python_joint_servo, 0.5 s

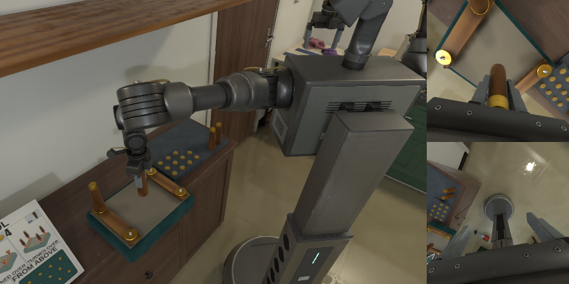R joints 159 8 -123 113 -40 55 -160, 381 -70 581, 0 0 -100, 0 -100 0, 110. L joints 68 126 -107 116 -53 -3 152, 63 643 200, 0 0 -100, 96 -28 0, 32. Torso joints 876. Base. Camera -652 525 970, 76 -14 -64, -14 -99 6
right.servo_j([2.781, 0.144, -2.143, 1.975, -0.702, 0.964, -2.791])
right.gripper.move(0.110)
left.servo_j([1.184, 2.191, -1.865, 2.031, -0.923, -0.051, 2.645])
left.gripper.move(0.032)
torso.move(0.876)
base.move(0.000, 0.000, 0.000)

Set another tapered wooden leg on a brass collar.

right.servo_j([2.781, 0.144, -2.143, 1.976, -0.702, 0.963, -2.791])
left.servo_j([1.221, 2.393, -2.025, 1.844, -0.842, 0.076, 2.499])
left.gripper.move(0.000)
